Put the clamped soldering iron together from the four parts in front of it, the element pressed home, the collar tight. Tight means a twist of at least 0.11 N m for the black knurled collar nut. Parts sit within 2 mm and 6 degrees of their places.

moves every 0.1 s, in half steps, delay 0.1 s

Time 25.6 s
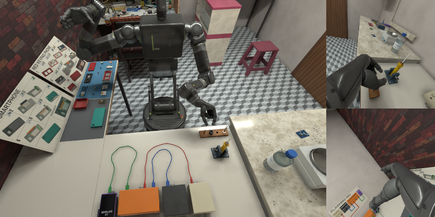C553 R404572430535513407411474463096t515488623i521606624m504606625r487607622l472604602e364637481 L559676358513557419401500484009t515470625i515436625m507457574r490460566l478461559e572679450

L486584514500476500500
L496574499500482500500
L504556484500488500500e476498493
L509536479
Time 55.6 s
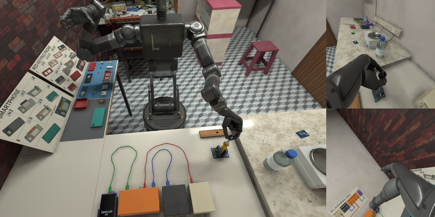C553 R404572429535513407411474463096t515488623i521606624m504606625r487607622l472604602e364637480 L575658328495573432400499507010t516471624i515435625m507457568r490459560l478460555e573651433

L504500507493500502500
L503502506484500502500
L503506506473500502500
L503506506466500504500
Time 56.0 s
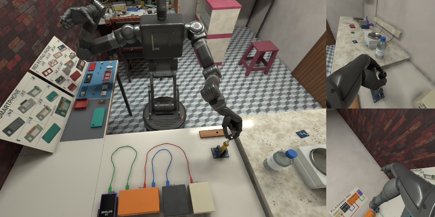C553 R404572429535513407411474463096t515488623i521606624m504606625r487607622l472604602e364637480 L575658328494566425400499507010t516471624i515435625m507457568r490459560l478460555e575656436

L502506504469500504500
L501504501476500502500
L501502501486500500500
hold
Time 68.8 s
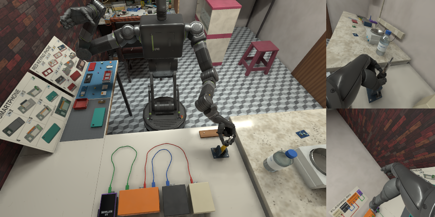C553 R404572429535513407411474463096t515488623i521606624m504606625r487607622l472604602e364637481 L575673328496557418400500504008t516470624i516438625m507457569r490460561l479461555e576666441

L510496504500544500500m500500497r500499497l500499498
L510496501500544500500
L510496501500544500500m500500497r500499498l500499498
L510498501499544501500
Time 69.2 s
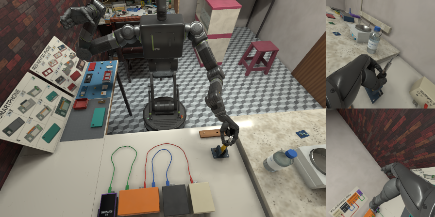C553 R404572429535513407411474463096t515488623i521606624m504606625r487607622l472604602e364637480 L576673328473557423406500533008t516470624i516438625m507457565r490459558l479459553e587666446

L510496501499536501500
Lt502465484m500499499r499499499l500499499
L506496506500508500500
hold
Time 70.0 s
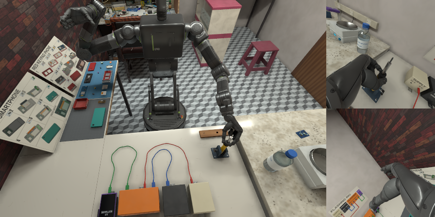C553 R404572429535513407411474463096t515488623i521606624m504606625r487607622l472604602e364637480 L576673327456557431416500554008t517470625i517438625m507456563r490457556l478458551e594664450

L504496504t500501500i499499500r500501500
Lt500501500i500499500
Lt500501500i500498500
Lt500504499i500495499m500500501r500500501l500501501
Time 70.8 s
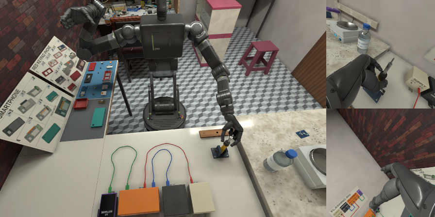C553 R404572429535513407411474463096t515488623i521606624m504606625r487607622l472604602e364637480 L576673328455557431416500554018t516477624i515431625m507457568r490459559l478460554e594664450

Lr500500502l501502503
L501498501500498500500
L499498501501486501500r500500502
L497498503501470501500m499500501r500500502l500499501
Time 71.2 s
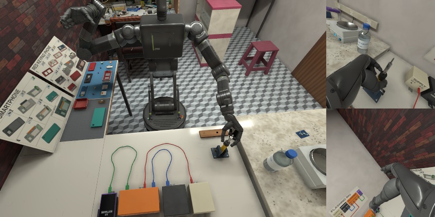C553 R404572429535513407411474463096t515488623i521606624m504606625r487607622l472604602e364637480 L576673328456557430415500553017t515476624i515431625m507457573r490460563l479462558e593665449

L494498503500460500500r500500502e460512484
L494498503499458499500r500500502l500499501
L494496503499458499500t499499500
L494498503500458500500r500500501l500500501
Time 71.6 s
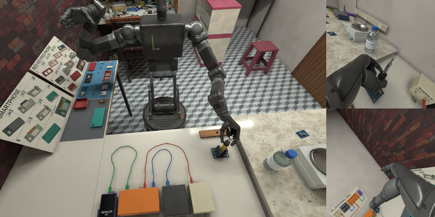C553 R404572429535513407411474463096t515488623i521606624m504606625r487607622l472604602e364637481 L576673328473557422405500533017t515476624i515431625m506457574r490460565l479461559e587667447

L494498503500456500500
L494500503500458500500
L493500502500458500500
L496498499500460500500
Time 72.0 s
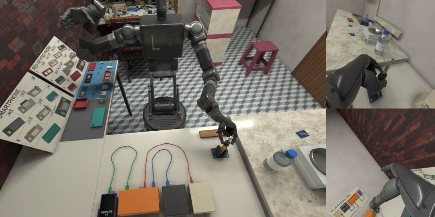C553 R404572429535513407411474463096t515488623i521606624m504606625r487607622l472604602e364637481 L575673328500557418400500500016t515475624i515431625m506457574r490460566l478461560e572665439

L497498500500472500500
hold
hold
hold
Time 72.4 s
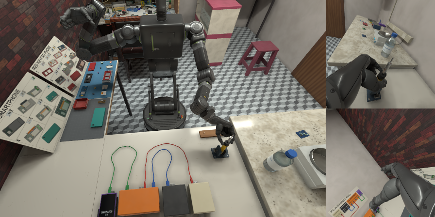C553 R404572429535513407411474463096t515488623i521606624m504606625r487607622l472604602e364637481 L575673328513557419401500484016t515475624i515431625m506457574r490460566l478461560e567662436

hold
Lt500496500i500505500
L501498501
Lt500496500i500505500
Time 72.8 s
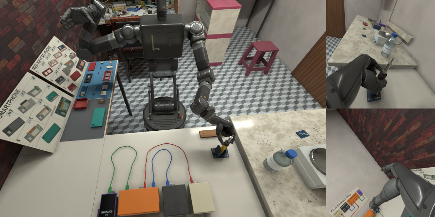C553 R404572429535513407411474463096t515488623i521606624m504606625r487607622l472604602e364637481 L575673328513557419401500484014t515473624i515433626m506457574r490460566l478461560e567662436

Lt500501500i500506500
Lt501496499i501505499
Lt502483495i503517494m500500498r500500498l501499498
Lt503470489i505527488m500500497r500500497
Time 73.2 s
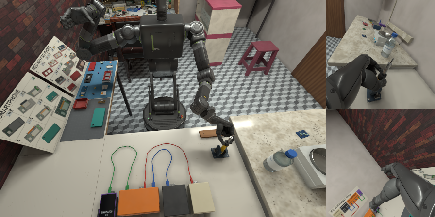C553 R404572429535513407411474463096t515488623i521606624m504606625r487607622l472604602e364637481 L575673328513557419401500484012t515473624i515436626m506457574r490460566l478461560e567662436

Lt504465486i506531485l501500497
L501498501500508500500t504465485i506531485m500500497r500500497l500500497e517502505
L506498503500524500500m500500497r500500497
L509498503500536500500m500500497r500500497l500500498
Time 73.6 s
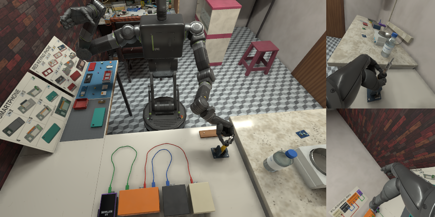C553 R404572429535513407411474463096t515488623i521606624m504606625r487607622l472604602e364637481 L575673328512557419401500486008t515471624i515438625m506457571r490460563l479461556e568662437

L510498501500542500500m500500497r500500497l501499498
L509498503500542500500
L510498504499542501500t502466485m500500497r500499497l500499498
L509496503499542501500
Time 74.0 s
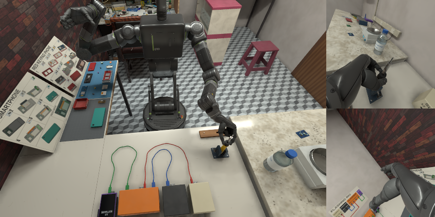C553 R404572429535513407411474463096t515488623i521606624m504606625r487607622l472604602e364637481 L576673328490557419401500512008t517471624i515438625m506456567r490460559l479460554e579666443

L508496500500544500500m500500497l500500498e557496527
L508498500500544500500
L507498498501544501500t501465485m500499498r500499499l500499499
L506496500500534503500
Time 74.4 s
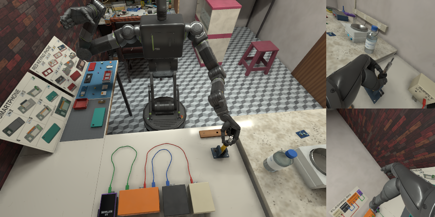C553 R404572429535513407411474463096t515488623i521606624m504606625r487607622l472604602e364637480 L576673328464557426410500544009t518471624i515439625m506456564r490459557l479459551e592666449

L504496501499520501500
Lt500465484r499498499
hold
hold
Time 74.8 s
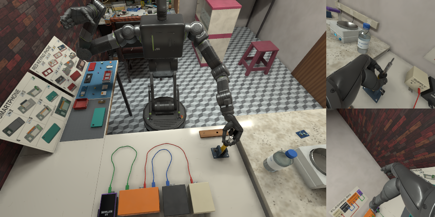C553 R404572429535513407411474463096t515488623i521606624m504606625r487607622l472604602e364637481 L576673328456557431416500554009t518471624i516439624m506455563r490457556l478458551e594665450

hold
hold
Lt499465484
L500496503
hold
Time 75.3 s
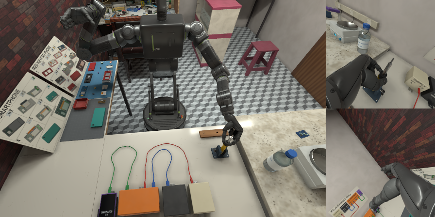C553 R404572429535513407411474463096t515488623i521606624m504606625r487607622l472604602e364637481 L576673328456557431416500554009t517471624i516439624m506455563r490457556l478458551e594665450

hold
L502496504500504500500t499480493i503518494
L502496504500506500500t500498500i500502500
L503496503500506500500t500501500i500499500
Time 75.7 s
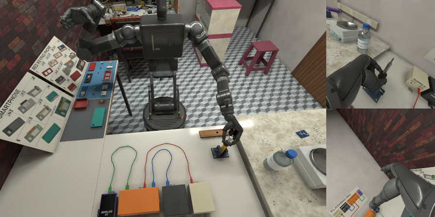C553 R404572429535513407411474463096t515488623i521606624m504606625r487607622l472604602e364637481 L576673328455557432416500555010t517471624i515438625m506455563r490457556l478458551e594664450

L501498501500506500500t500501500i500499500
L501498501500506500500t500501499i500499499
L501498501500508500500t500502500i500498500
Lt499508500i500492500m500501503r500501502l500501501
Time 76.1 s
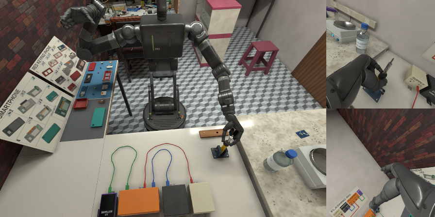C553 R404572429535513407411474463096t515488623i521606624m504606625r487607622l472604602e364637481 L576673328453557433418500558013t517473625i515436625m506455563r490457556l478458551e595664450

L504498501499506501500t499512500i500484500m500503504r500502506l500500503
L509500511t499511500m500501508r500501504l500501504
L517500522500502500500t499507500i500492500r501503504l501503504
L523496539m500499506r500502504l501502505e536502532
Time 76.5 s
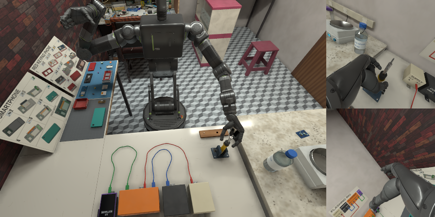C553 R404572429535513407411474463096t515488623i521606624m504606625r487607622l472604602e364637481 L577673329450557435421500561031t516485624i515420625m506458569r490459560l478459555e598664452

L531492552500498500500e545502543
L528482566501488501500r500500502e542508549
L521470573503478500500r500500502l500500501e532512545
L516460576501470499500r500499502e523512536
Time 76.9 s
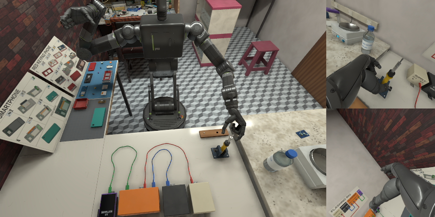C553 R404572429535513407411474463096t515488623i521606624m504606625r487607622l472604602e364637480 L582671338452557434419500559034t515487625i515419625m506457574r490461564l479461559e604665459

L513456573501466499500m500500501e516508527
L510460562500470500500
L507468548501476501500
L506478534503482500500
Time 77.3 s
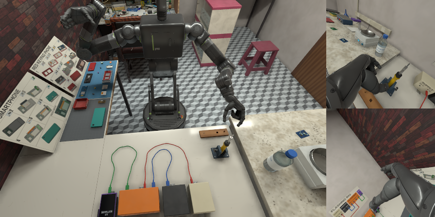C553 R404572430535513407411474463096t515488623i521606624m504606625r487607622l472604602e364637480 L585663354469558425408500538034t515487625i515419625m506457574r490460566l478461559e608667465

L503486523503488500500
L502492510
L502496504500498500500
hold
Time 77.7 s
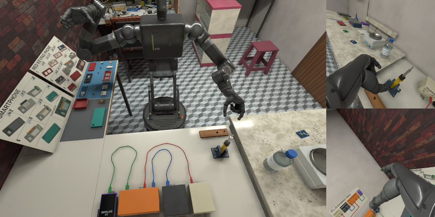C553 R404572430535513407411474463096t515488623i521606624m504606625r487607622l472604602e364637480 L586660358474559423405500532034t515487625i515419625m506457574r490460566l478461559e608667465

hold
L501500499
hold
hold
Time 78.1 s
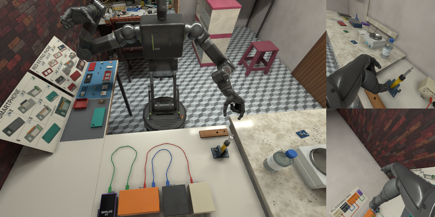C553 R404572430535513407411474463096t515488623i521606624m504606625r487607622l472604602e364637480 L586660358474559423405500531034t515487625i515419625m506457574r490460566l478461559e608667465

hold
hold
hold
hold
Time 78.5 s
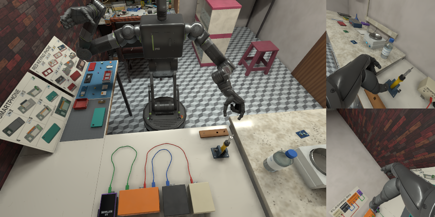C553 R404572430535513407411474463096t515488623i521606624m504606625r487607622l472604602e364637480 L586660358474559423405500531034t515487625i515419625m506457574r490460566l478461559e608667465

done
